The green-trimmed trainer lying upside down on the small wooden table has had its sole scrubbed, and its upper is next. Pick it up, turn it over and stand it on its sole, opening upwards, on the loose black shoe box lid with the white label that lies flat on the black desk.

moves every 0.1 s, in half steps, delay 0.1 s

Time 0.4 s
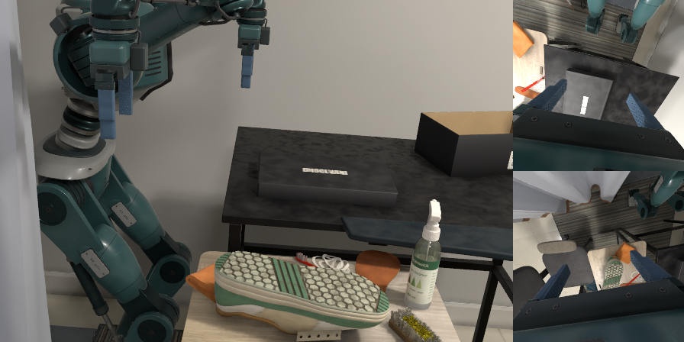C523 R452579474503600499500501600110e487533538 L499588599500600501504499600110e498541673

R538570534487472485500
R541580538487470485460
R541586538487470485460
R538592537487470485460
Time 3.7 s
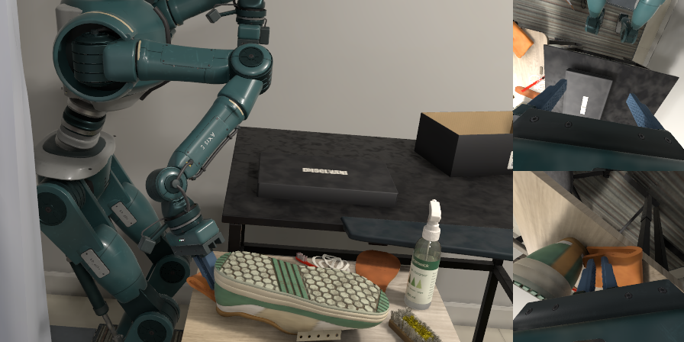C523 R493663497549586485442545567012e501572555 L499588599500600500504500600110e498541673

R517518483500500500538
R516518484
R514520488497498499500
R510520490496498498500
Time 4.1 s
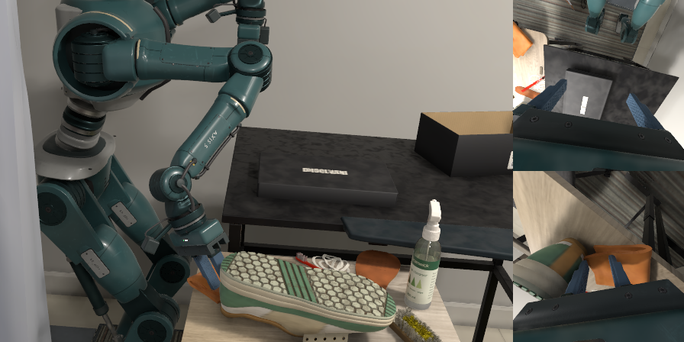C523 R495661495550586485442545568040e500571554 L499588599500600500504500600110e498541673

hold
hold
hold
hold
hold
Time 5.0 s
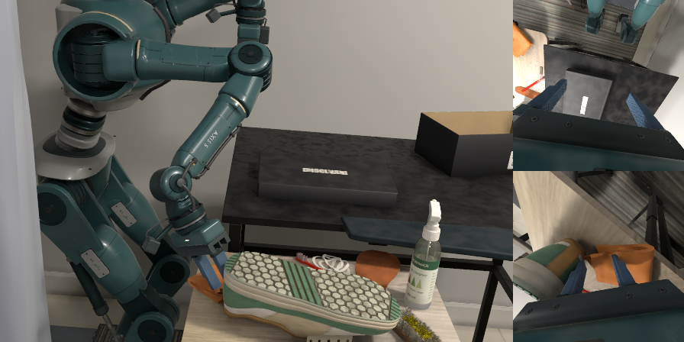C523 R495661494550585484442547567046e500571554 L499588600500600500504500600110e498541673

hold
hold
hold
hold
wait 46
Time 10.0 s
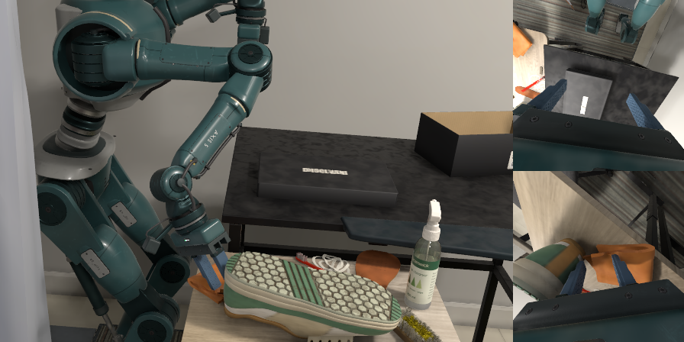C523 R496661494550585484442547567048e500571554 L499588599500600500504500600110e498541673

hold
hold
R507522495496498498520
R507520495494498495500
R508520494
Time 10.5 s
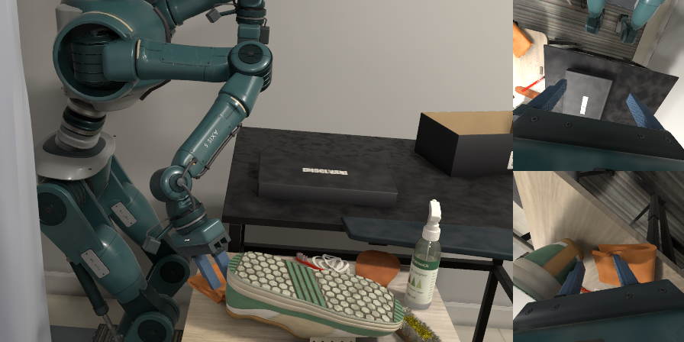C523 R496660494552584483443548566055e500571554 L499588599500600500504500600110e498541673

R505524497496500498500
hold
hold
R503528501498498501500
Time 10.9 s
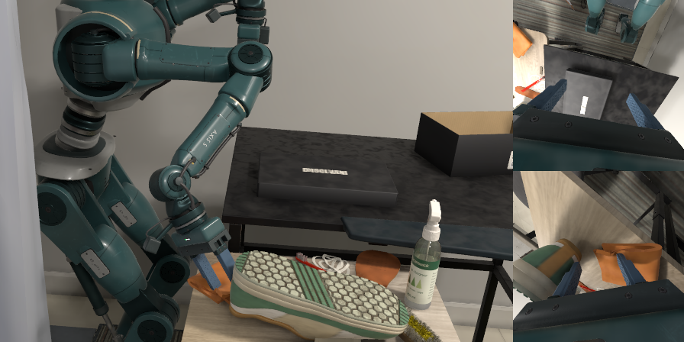C523 R497659493553583482444551566065e500571554 L499588599500600500504500600110e498541673

R501528502499498503476
R497526507503500505500
R499518506503500505500
R497508507502498503500
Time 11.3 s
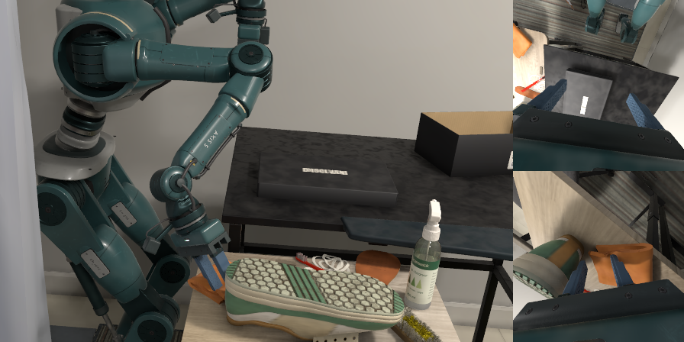C523 R496661494550585484442547567040e501571554 L499588599500600500504500600110e498541673

R494494509504498502500e501486502
R490478514e500476507
R485454517e499460516
R485428520e494444523
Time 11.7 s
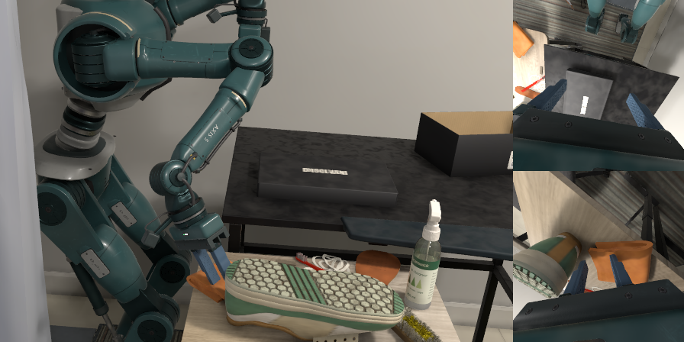C523 R494657497549586486441544567041e500568555 L499588599500600501504499600110e498541673

R490414514500504500500e489430530
R497412502504508499500
R504426492510514500500
R511450488514524500500
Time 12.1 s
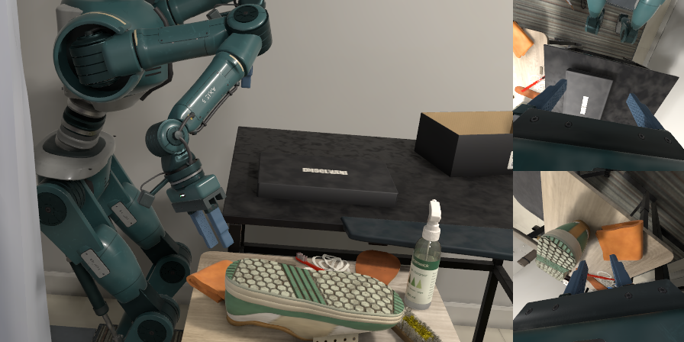C523 R492639498549586486444543571041e498553560 L499588599500600501504499600110e498541673

R516468481517530500500
R520478476517530500500
R521482474517530500500
R522486472519530499500
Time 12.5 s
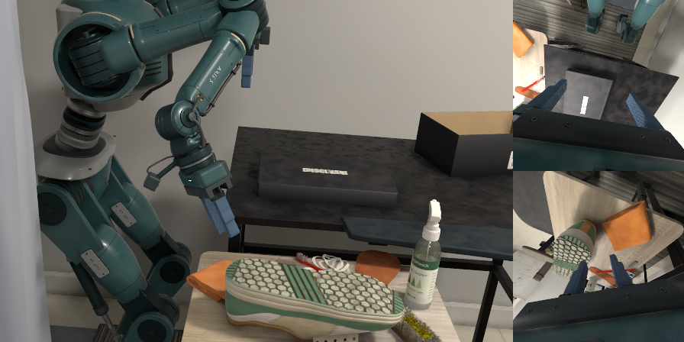C523 R496631494545588487461533586041e495544560 L499588599500600500504500600110e498541673

R526492470520530501500
R529496468518530502500
R528500466517532500500
R528502466519532499500
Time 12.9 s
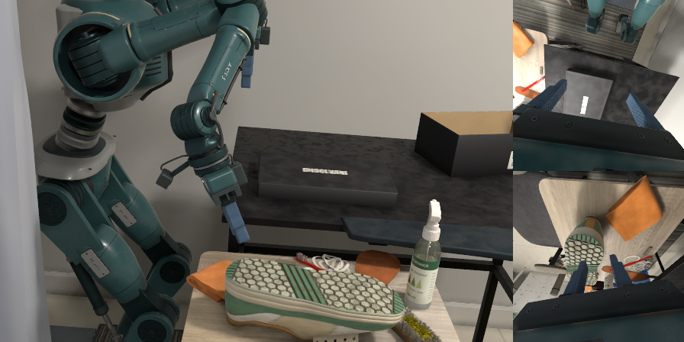C523 R502630487541590490482519596041e494541555 L499588599500600500504500600110e498541673

R528506466517530500500
R531508467517530500500
R528510471516528499500
R522512472514524500500
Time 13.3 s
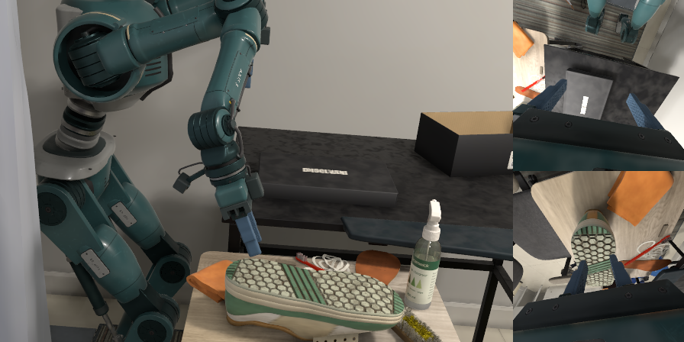C523 R508631480539592493505506600041e494542548 L499588599500600500504500600110e498541673

R520512476510518500500
R518512480506512501500
R513508486503506501500
hold
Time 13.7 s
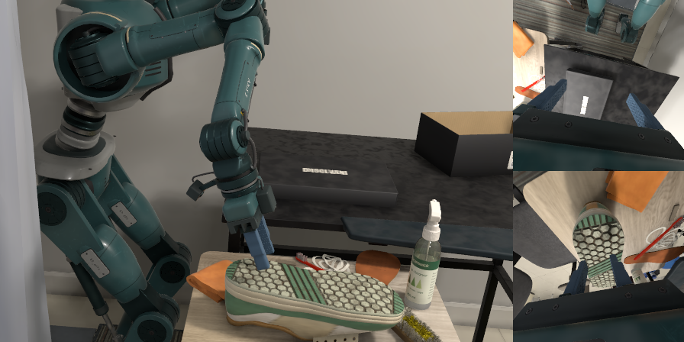C523 R512633475538592495517499599041e494546543 L499588599500600500504500600110e498541673

hold
R499500498
hold
R500502500500500500540
R502504503499500498540
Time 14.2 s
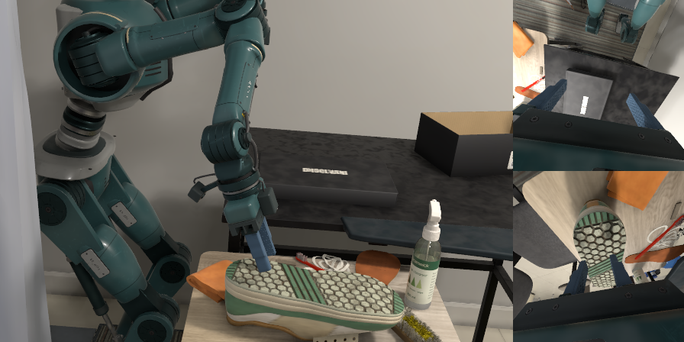C523 R513633474538592495517499599041e494546542 L499588599500600500503500600110e498541673

R505504504499502498540
R507506503500502500540
R507506503500502500540
R507506503500502500539
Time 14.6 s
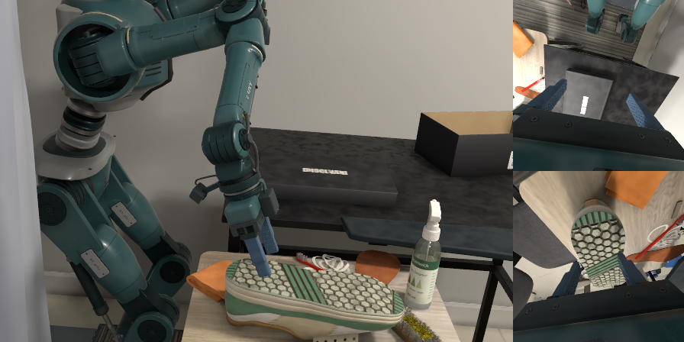C523 R514634475538592494518499598071e495547543 L499588599500600500504500600110e498541673

R507506503
R507506503498502501500
R504504502
R501502502
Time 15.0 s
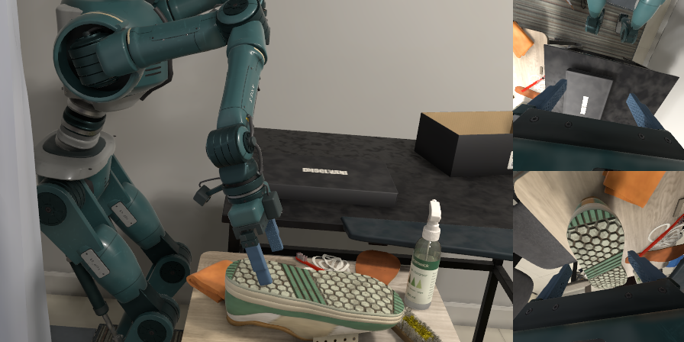C523 R515636475538592493520499598107e495548544 L499588599500600500504499600110e498541673

R506514501
R513534498
R518546495
R521548495e505528482
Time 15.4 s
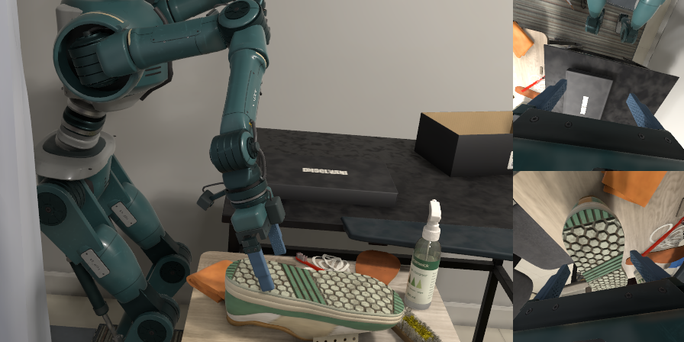C523 R517639476538592493520499598110e496550543 L499588599500600500504500600110e498541673

R517542496499500498500
R512530496
R507518500
hold
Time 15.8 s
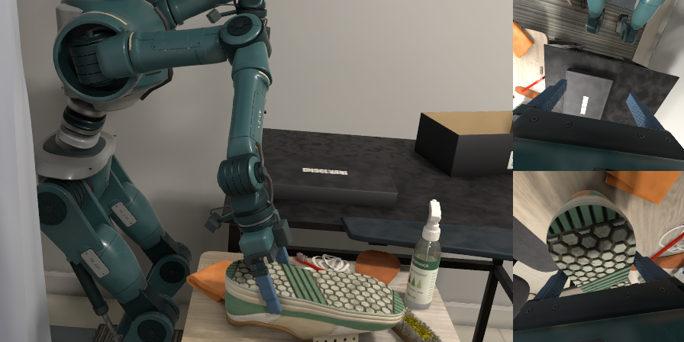C523 R520648475538592493520500598110e497556540 L499588599500600500504500600110e498541673

hold
hold
R500500500500500500460
R500500500500500500460
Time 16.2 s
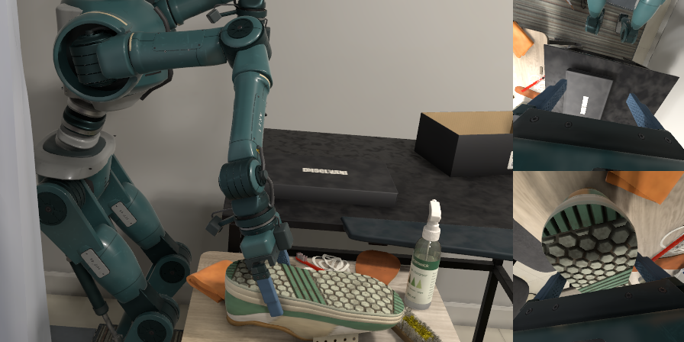C523 R521649475538592493520500598110e497556540 L499588599500600500503500600110e498541673

R500500500500500500460
R500500500500500500460
R502500499500500500490
R502500499500500500490
R500490500500500500490 L505502497496500501500
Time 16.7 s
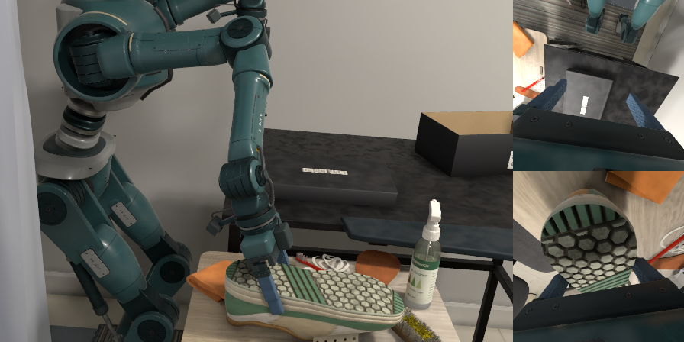C523 R521649475538592493520500598098e497556540 L499588599500600500503500600110e498541673

R500476500 L513508494489498502500
R501454502 L516510489483498504500
R500432507501500497500 L516508484475498505500
R500414514508502497500 L516508481466496507500
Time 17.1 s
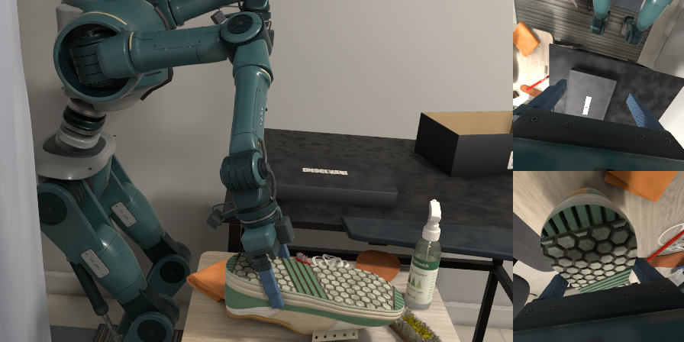C523 R521645475537592493520500598098e497554542 L502589597498600493503507600110e499543675

R499408523518506495500 L515510480464494508500
R498410528527508493500 L516510477464496508500
R494420531534508493500 L518508473464496508500
R495432535536510492500 L518506473464496508500
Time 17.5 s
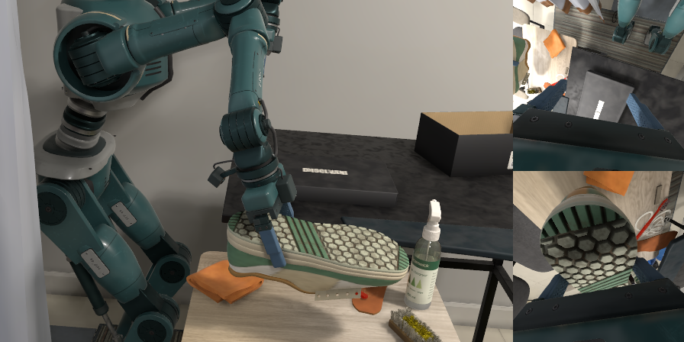C523 R520626480539592503523487596098e493542544 L505592593493594468498532595110e501553684

R496438539536510492500 L518506473464496508500
R495442545536510492500 L518508473464496508500
R494448548536510492500 L517506471464494508500
R494452551536508492500 L517504471464494508500
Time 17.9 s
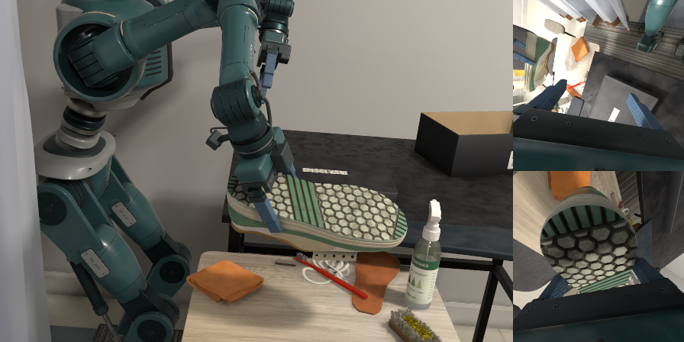C523 R519612488544586524529461587098e488533542 L509593586489582443493556582110e502564690

R494456555537508494500 L518504470464496508500
R494460558537510494500 L517504469464496508500
R492464559536510492500 L517504469462494509500
R493466561536508492500e474470498 L517504469462494509500e494558502
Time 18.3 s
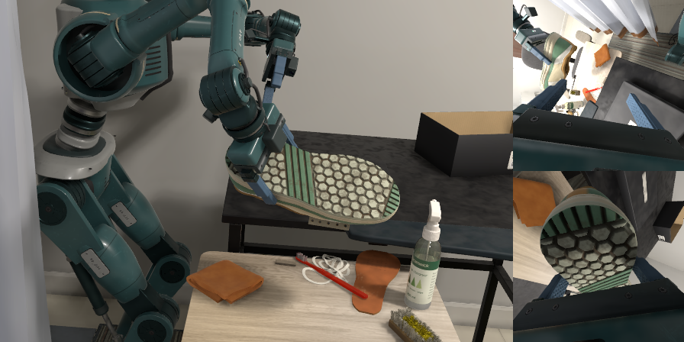C523 R517603500549575543533437571098e483526542 L513594579487562423486576564110e502577693

R493470561534508493500 L517502469464496508500
R492474562536510492500 L517502469464496508500
R492478562536510492500 L516502470464496508500
R492482562537508494500 L514500468464496508500
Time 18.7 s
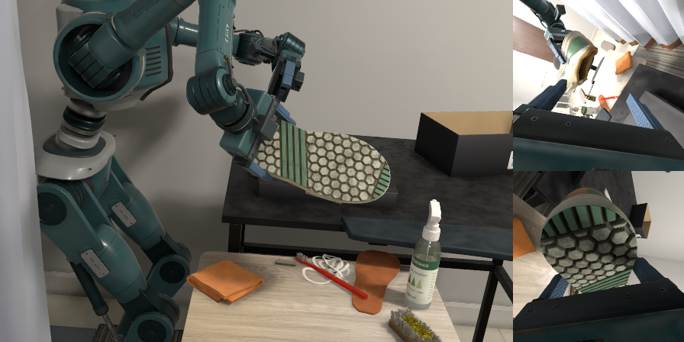C523 R515597513556559558534420549098e479521542 L517595572487538408479589540110e500591692

R492484559535508495500 L512498468464494508500
R491488557534508493500 L513500469467494508500
R491490557536508492500 L512500475473496507500
R493492553534508493500 L510502476479496505500
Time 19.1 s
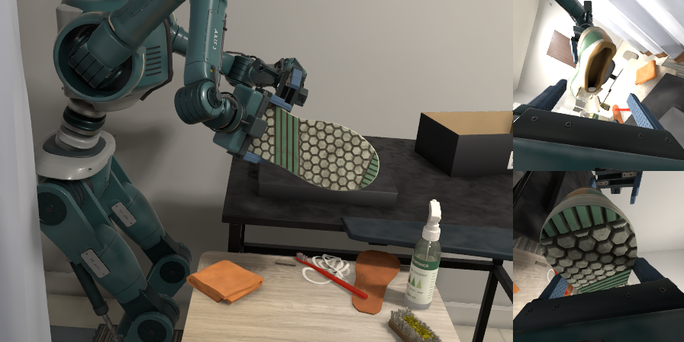C523 R514593527562540567534409523098e476518541 L520595565488512401472595514110e496607685

R494494548528508495500 L507502475485498503500
R493496543521506495500 L505502482
R495496538512502496500 L502502492498500501500
R495498525506500498500
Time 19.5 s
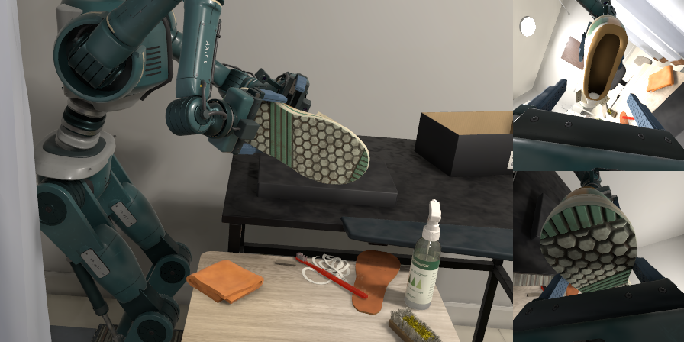C523 R512592537568522570531405500098e475517539 L522595560489500401470595503110e492614679

R498498511
hold
hold
R500498500501500497500 L495498482499498498500
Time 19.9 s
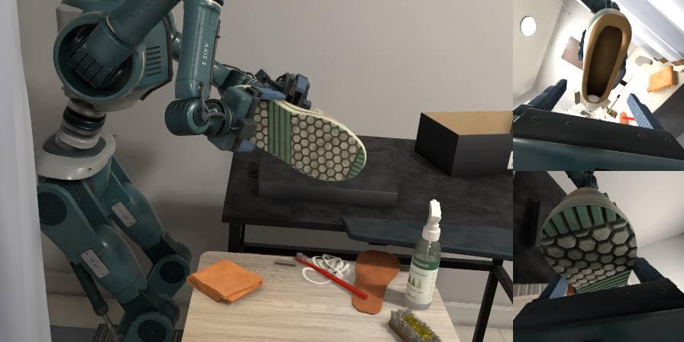C523 R512592541568520571531405497098e475517540 L522596560489500401469595503110e492614678

L487498460500496500500
L486500441500496500500
L491500434
L492500432
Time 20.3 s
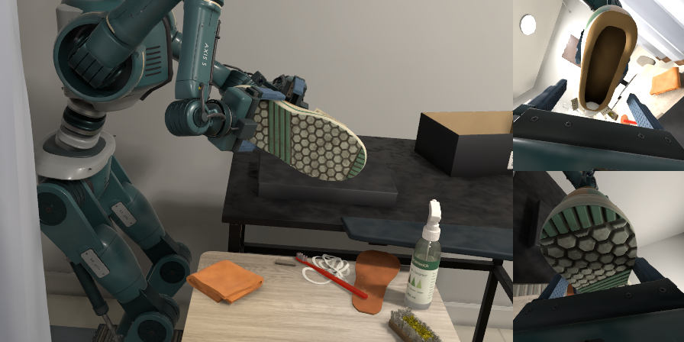C523 R512592541568520571531405497098e475517540 L520595552492499400469595502110e493613673

L494498439
L495500455
L497500471
L498500487
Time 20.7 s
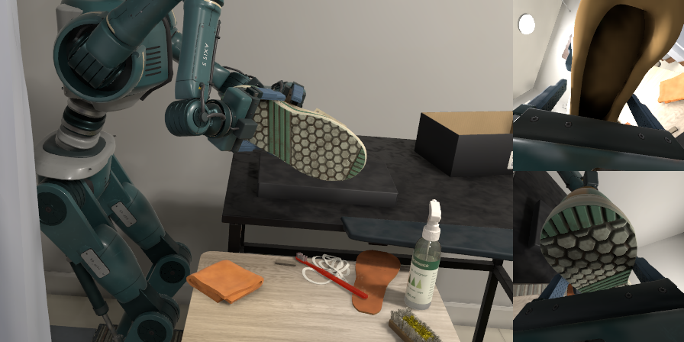C523 R512592541568520571531405497098e475517540 L519595539492499400470595502110e493612661

L499500496
hold
hold
L498500501500500500460
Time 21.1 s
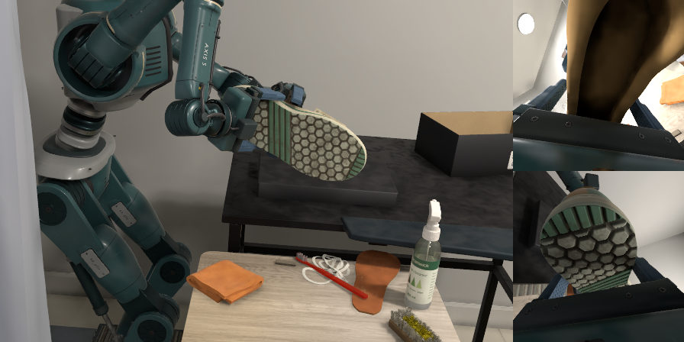C523 R512592541568520571531405497098e475517540 L519595537492499400470595502110e493611659

L498500501500500500460
L500500500500500500460
L500500500500500500460
L500500500500500500460
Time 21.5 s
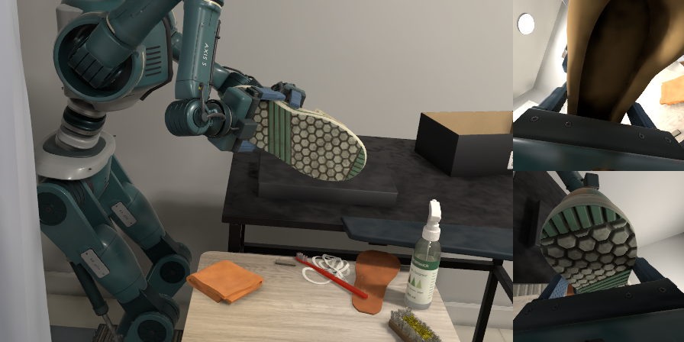C523 R512592541568520571531405497098e475517540 L519595537492499400470595502091e493611659

L500500500500500500490
L500500500500500500490
L500500500500500500490
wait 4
R498500501499500498512
hold
hold
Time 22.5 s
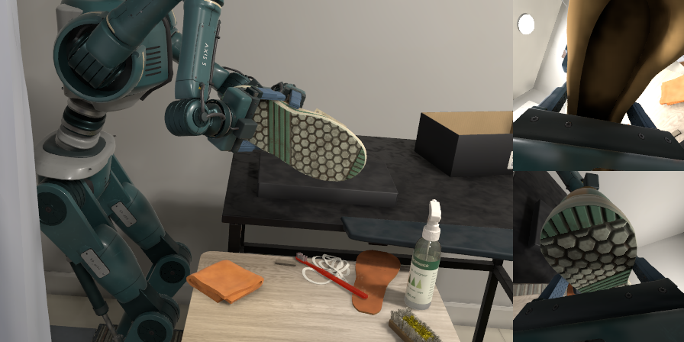C523 R512592541568520571531405497103e475517540 L519596537492500400469595502091e493612659

hold
R493498493 L501496509
R481494479e483492475 L509496523
R466490465e464484455 L515498536504500499500
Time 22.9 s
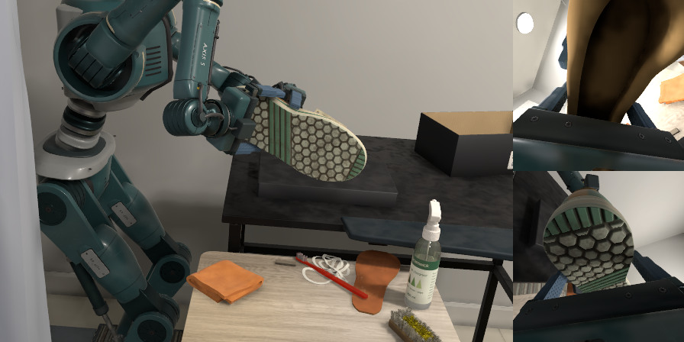C523 R511592540568520571530405498110e474517540 L519596539492500400469595503091e493611660

R453486452e454484447 L518500544514500495500
R449486450e449484448 L520502547522500490500
R456488457e455488456 L520502542528500488500
R467490467 L517502539533500487500
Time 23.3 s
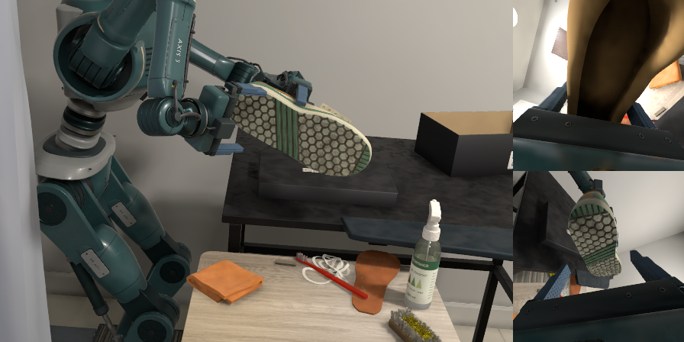C523 R501589529568520570530405498110e465514529 L523597548492514401474595515091e497606669

R476492475 L517504539534500489500
R485496486 L520506540534500489500
L520506540534502486500
L520506540534502486500
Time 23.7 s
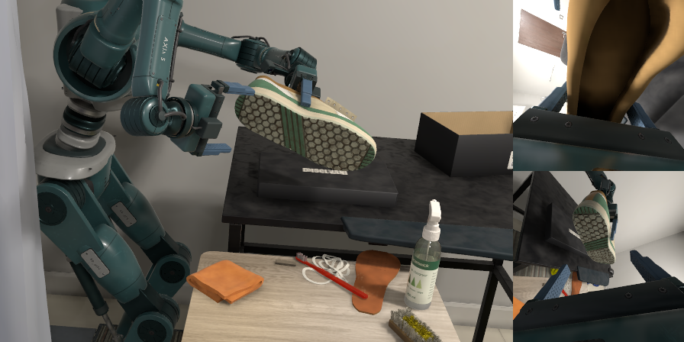C523 R496588525568520570530405498110e461513525 L527598557495540409482590540091e503590675

L520506540533500487500e508436509
L520508540534500486500
L518508541535500488500
L518510541535500488500
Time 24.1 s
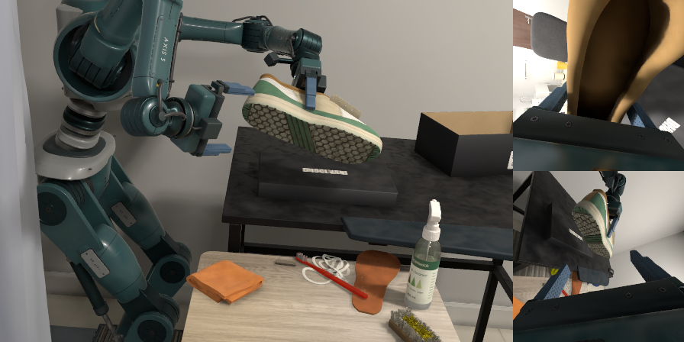C523 R497588525568520570530405498110e461513525 L532600566499564423491577563091e505576677

L520512540533500487500
L519514538533500487500
L519514538535500488500
L518514536535500488500
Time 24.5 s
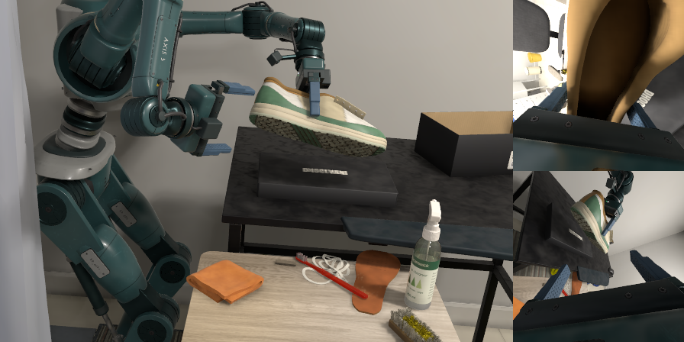C523 R497588525568520570530405498110e461513525 L536603574506582442497558582091e505567676

L517516535534500486500
L517518535534502486500
L518520534535500488500
L516522530534500489500
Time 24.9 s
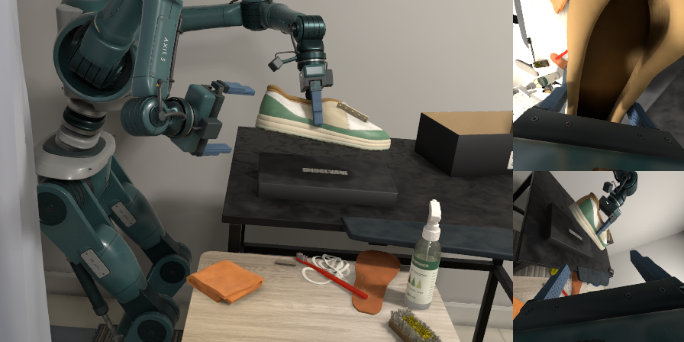C523 R497588525568520570530405498110e461513525 L540608582515593466501534594091e504560671

L512524528534500486500
L512528528533500487500
L514532527529500490500
L511540524522502492500
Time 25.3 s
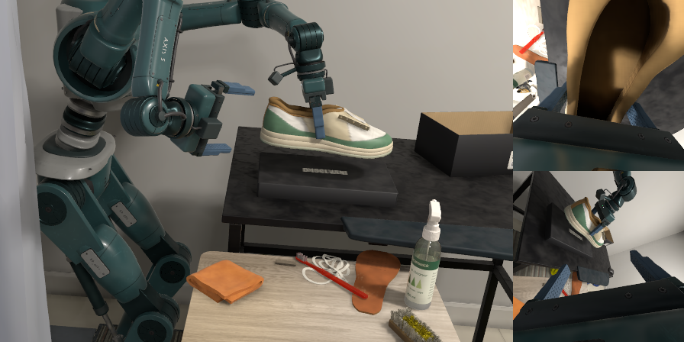C523 R497588525568520570530405498110e461513525 L543614589523597491503509600091e503556663

L509550520511502495500
L507552517503500498500
L505546511
L502534503
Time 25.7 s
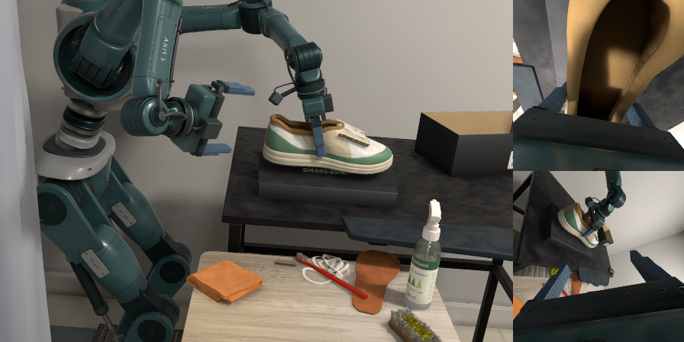C523 R497588525568520570530405498110e461513525 L545625593526597499504500600091e503560662

L498524501
L497514499
hold
L500500500
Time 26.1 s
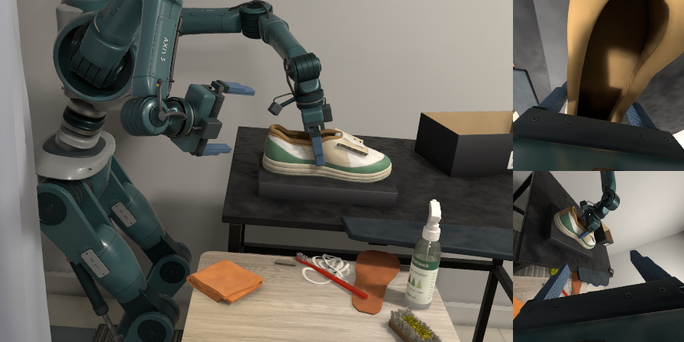C523 R496588525568520570530405498110e461513525 L546630593526597498504501600091e504563662

hold
hold
L500504500
L500508500
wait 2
L500510500500500500519
hold
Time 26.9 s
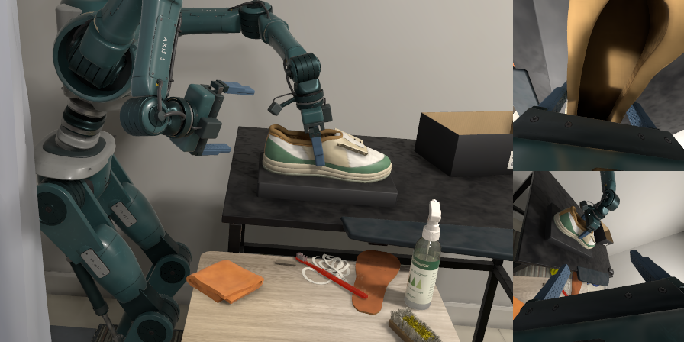C523 R496588525568520570530405498110e461513525 L546630593526596498504501600091e504563662

L500506500
hold
L498498501
L496484501
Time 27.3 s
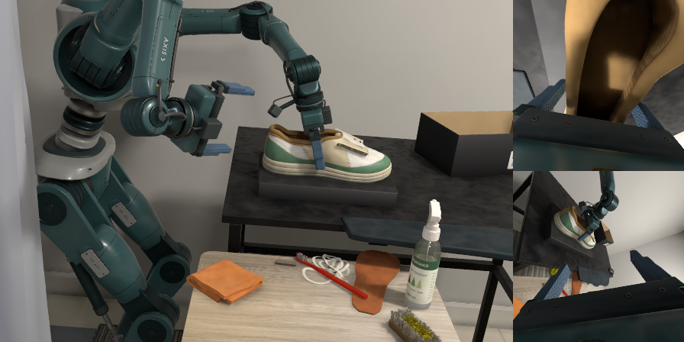C523 R497588525568520570530405498110e461513525 L546631593526596498504501600110e504564662

L493466500
L486446500
L481430501
L480420502
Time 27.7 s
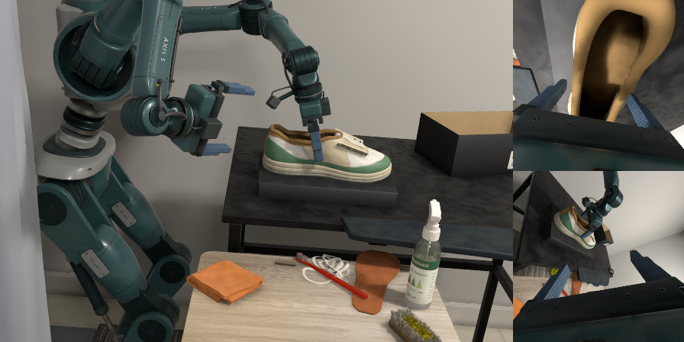C523 R497588525568520570530405498110e461513525 L544624593526596498504501600110e503560663

L477416501
L480424502
L484440501
L488456501
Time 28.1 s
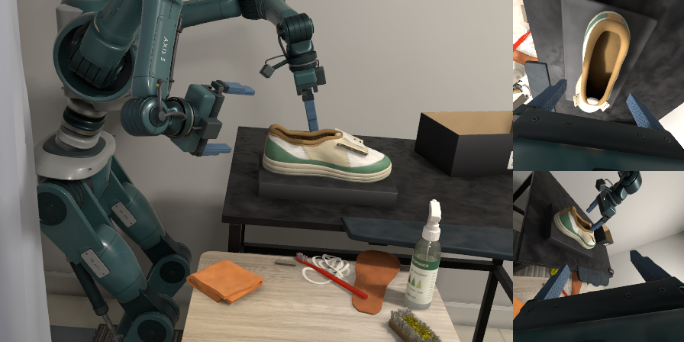C523 R496588525568520570530405498110e461513525 L539607593527596498504501600110e501550666

L493472500e493478497
L497486499
hold
R500500500
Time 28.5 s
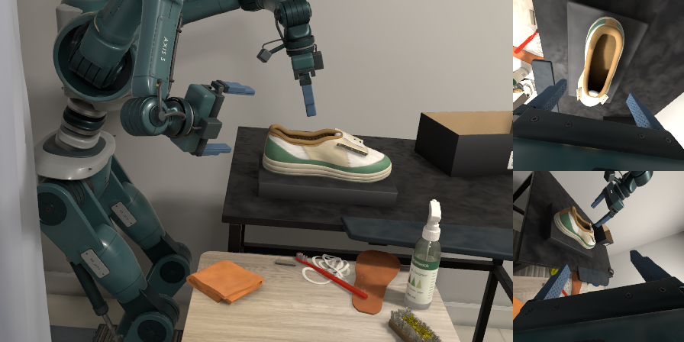C523 R496588525568520570530405498110e461513525 L537600594526596498504501600110e500546666

hold
hold
hold
hold
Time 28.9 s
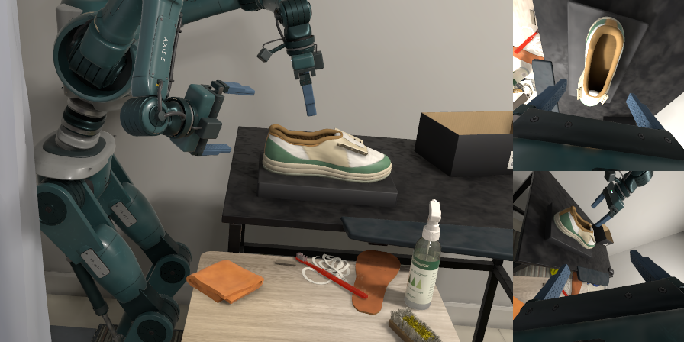C523 R496588525568520570530405498110e461513525 L537600593526596498504501600110e500546666

hold
hold
hold
hold
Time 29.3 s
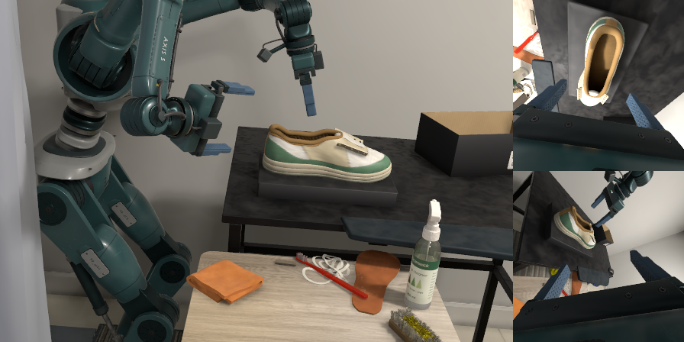C523 R496588525568520570530405498110e461513525 L537600593526596498504501600110e500546666

done
